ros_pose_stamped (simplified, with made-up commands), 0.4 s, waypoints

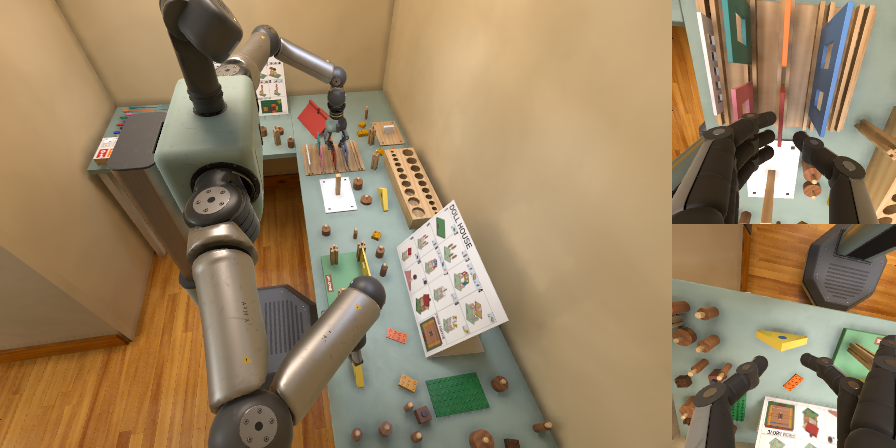R 300 -372 187, -1 0 -100, -26 97 1, 37, tips 0 -28 145, 23 102 130, 0 27 147, -23 103 129. L 415 542 131, 1 -1 -100, 100 -1 1, 20, tips 0 19 145, 23 -18 147, 0 -18 147, -23 -18 147. Base. Camera 209 -639 1035, 11 62 -78, 99 -16 2
right_pose: {position: {x: 0.2998, y: -0.3722, z: 0.1874}, orientation: {x: 0.131, y: -0.991, z: -0.003, w: 0.003}}
right_gripper: {position: 0.0369}
right_thumb: {thumb_x: 0.0000, thumb_y: -0.0279, thumb_z: 0.1449}
right_index: {index_x: 0.0230, index_y: 0.1020, index_z: 0.1297}
right_middle: {middle_x: 0.0000, middle_y: 0.0267, middle_z: 0.1470}
right_ring: {ring_x: -0.0230, ring_y: 0.1031, ring_z: 0.1286}
left_pose: {position: {x: 0.4153, y: 0.5421, z: 0.1312}, orientation: {x: 0.710, y: 0.704, z: -0.002, w: 0.005}}
left_gripper: {position: 0.0197}
left_thumb: {thumb_x: 0.0000, thumb_y: 0.0194, thumb_z: 0.1453}
left_index: {index_x: 0.0230, index_y: -0.0177, index_z: 0.1467}
left_middle: {middle_x: 0.0000, middle_y: -0.0180, middle_z: 0.1468}
left_ring: {ring_x: -0.0230, ring_y: -0.0180, ring_z: 0.1468}
base: {forward: 0.0000, left: 0.0000, turn_left: 0.000}

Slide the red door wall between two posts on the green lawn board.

right_pose: {position: {x: 0.2997, y: -0.3722, z: 0.1874}, orientation: {x: 0.131, y: -0.991, z: -0.003, w: 0.003}}
right_gripper: {position: 0.0372}
right_thumb: {thumb_x: 0.0000, thumb_y: -0.0279, thumb_z: 0.1450}
right_index: {index_x: 0.0230, index_y: 0.1027, index_z: 0.1292}
right_middle: {middle_x: 0.0000, middle_y: 0.0275, middle_z: 0.1470}
left_pose: {position: {x: 0.4116, y: 0.5470, z: 0.0919}, orientation: {x: 0.707, y: 0.708, z: 0.004, w: 0.004}}
left_gripper: {position: 0.0201}
left_thumb: {thumb_x: 0.0000, thumb_y: 0.0193, thumb_z: 0.1453}
left_index: {index_x: 0.0230, index_y: -0.0178, index_z: 0.1466}
left_middle: {middle_x: 0.0000, middle_y: -0.0189, middle_z: 0.1468}
left_ring: {ring_x: -0.0230, ring_y: -0.0181, ring_z: 0.1467}
base: {forward: 0.0001, left: 0.0000, turn_left: 0.000}
